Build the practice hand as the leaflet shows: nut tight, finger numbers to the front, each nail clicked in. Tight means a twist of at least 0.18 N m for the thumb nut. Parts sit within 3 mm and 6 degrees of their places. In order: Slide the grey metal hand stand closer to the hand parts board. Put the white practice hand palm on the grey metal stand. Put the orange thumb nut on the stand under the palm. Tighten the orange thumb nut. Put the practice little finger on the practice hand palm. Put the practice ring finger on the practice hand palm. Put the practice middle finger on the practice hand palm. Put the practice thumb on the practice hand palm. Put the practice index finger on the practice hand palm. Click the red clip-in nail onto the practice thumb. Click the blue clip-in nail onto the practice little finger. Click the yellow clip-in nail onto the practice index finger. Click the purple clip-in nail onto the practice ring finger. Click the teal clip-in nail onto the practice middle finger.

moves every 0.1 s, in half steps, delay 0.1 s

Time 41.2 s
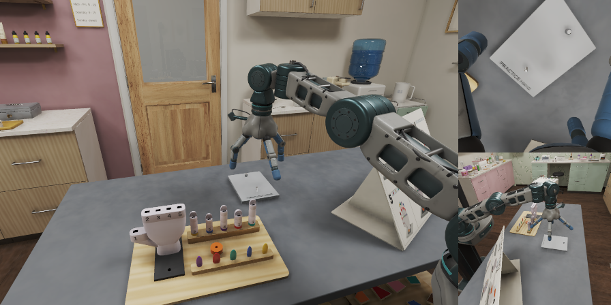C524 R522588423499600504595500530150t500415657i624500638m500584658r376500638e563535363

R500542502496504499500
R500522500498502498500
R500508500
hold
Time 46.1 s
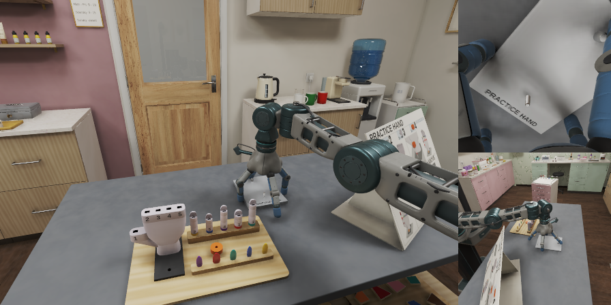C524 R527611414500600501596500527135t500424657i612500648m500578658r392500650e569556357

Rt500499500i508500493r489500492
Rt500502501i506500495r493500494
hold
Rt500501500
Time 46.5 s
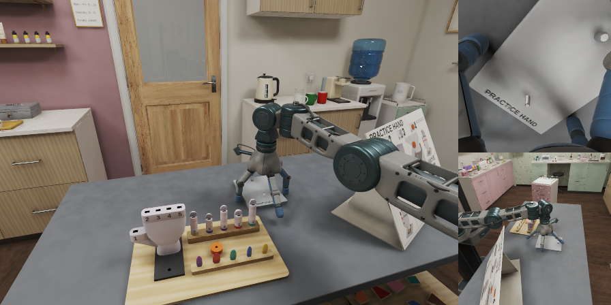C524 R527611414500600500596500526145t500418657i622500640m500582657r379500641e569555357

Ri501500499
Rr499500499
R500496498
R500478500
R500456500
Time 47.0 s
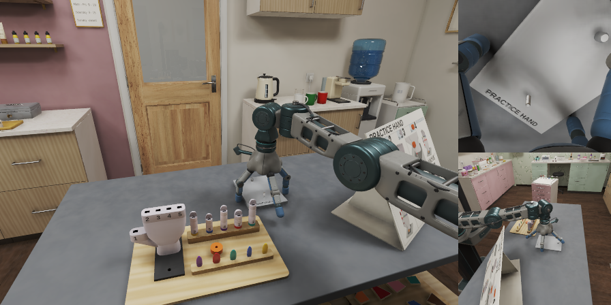C524 R527611413500600500596500527144t500419657i624500639m500582657r376500639e568555357

R500434500
R500424500
R500430500
R500444500
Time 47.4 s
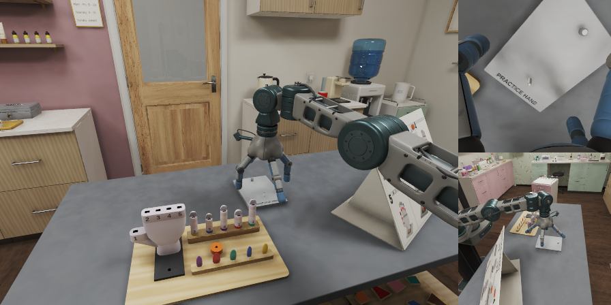C524 R527597414500600500596500527144t500419657i624500638m500582657r376500638e568543357

R500468500
R500488500
hold
hold
hold
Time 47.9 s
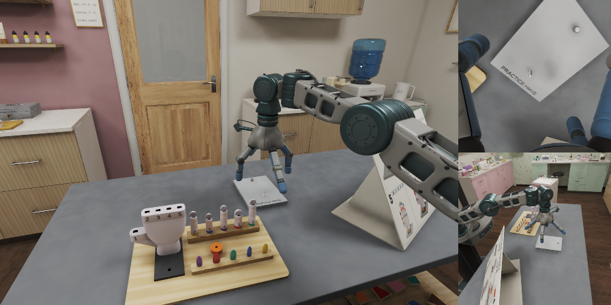C524 R527592414500600500596500527144t500419657i624500638m500582657r376500638e568535357

hold
R496498499
R486496501
R476494501500500502500
R465492501501500504500
R457488500501500504500
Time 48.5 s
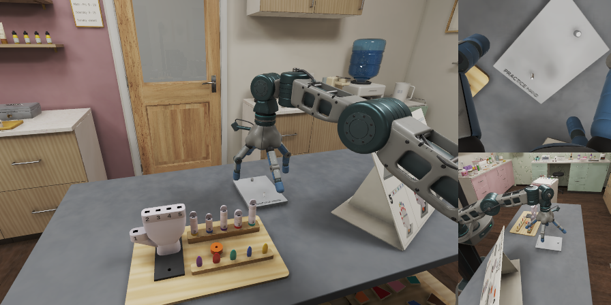C524 R524591414499600500596501527144t500419657i624500638m500582657r376500638e566534357

R447486498501500504500
R438486496501500506500
R429484494501500506500
R423480491503500505500
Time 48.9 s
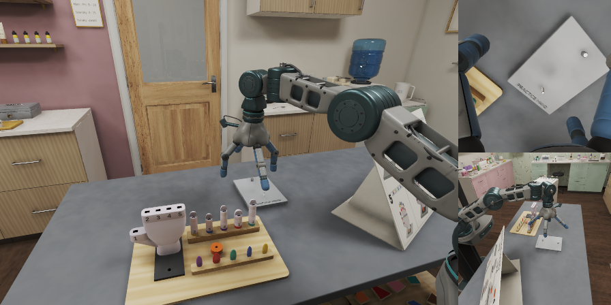C524 R513588413496600500596504526144t500419657i624500638m500582657r376500638e560528358

R416480486503500505500e447466492
R411478481504500507500e448458484
R407476476505500507500e441454479
R404476468507502507500e439458471
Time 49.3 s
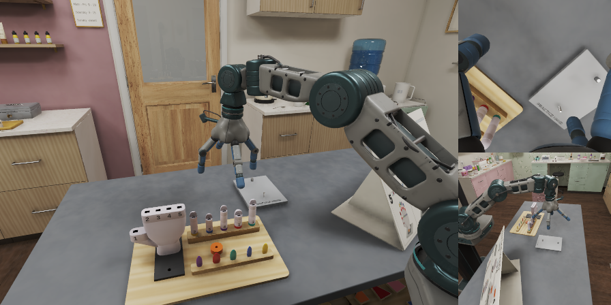C524 R496584411492600502596508526144t500419657i624500638m500582657r376500638e550521357

R402476460507502507500e440456463
R405476454507502507500e438454457
R407478445509500506500e440452447
R412478438511500506500e443454438
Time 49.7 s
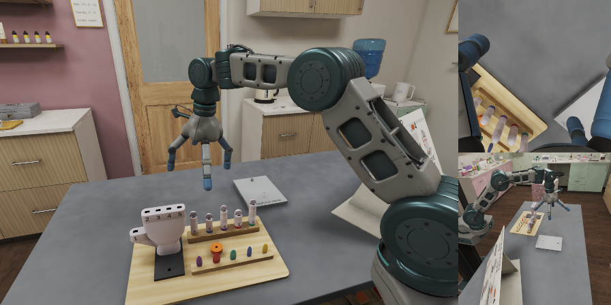C524 R476580403487599506596511526144t500419657i624500638m500582657r376500638e537512350

R418472435513502505500e445458431
R424468436515502505500e450462424
R434464434519504504500e455464419
R443460430521504502500e462466412
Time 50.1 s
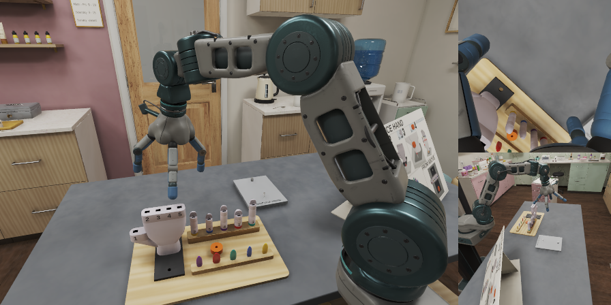C524 R458574390483597515596513526144t500419657i624500638m500582657r376500638e526503336

R455460427521504502500e469470408
R467464425521504502500e479474404
R478466423521504502500e487478403
R488466421522502500500e494482401
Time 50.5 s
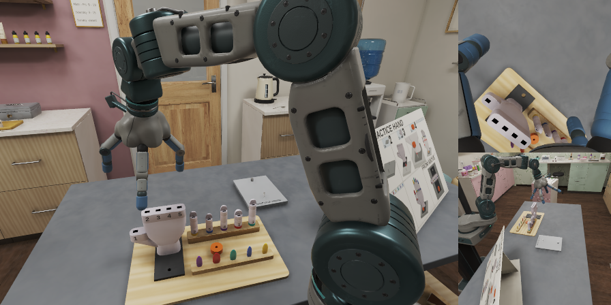C524 R448566376481594529596512525144t500419657i624500638m500582657r376500638e520496317

R500468420522502500500e503484404
R511470422522504500500e512488406
R520472427520504500500e517492411
R527474431520502498500e522494416
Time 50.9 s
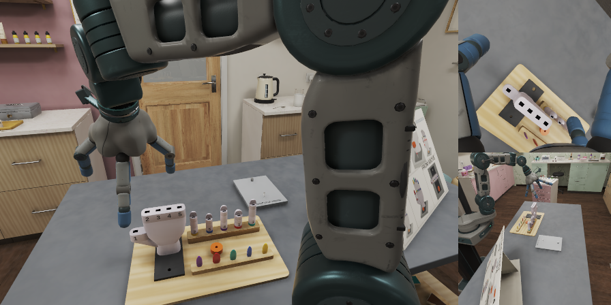C524 R447559360480588544596510525144t500419657i624500638m500582657r376500638e521493297

R532476436520502496500e525496422
R537478440518504496500e528498427
R540480445516504499500e532500434
R542482453516502499500e533502442
